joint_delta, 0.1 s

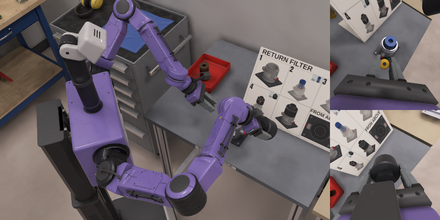R joints 124 47 65 105 63 71 -131, 611 -178 216, 61 7 -79, -8 -99 -15, 76. L joints 137 29 50 125 62 47 65, 494 31 153, 57 -28 -77, -44 -90 0, 27. Torso joints 770. Base. Camera 183 -886 1269, 8 65 -75, 96 -26 -11

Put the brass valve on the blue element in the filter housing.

R500500500499500500499490 L492455545379637510360490 B500500500
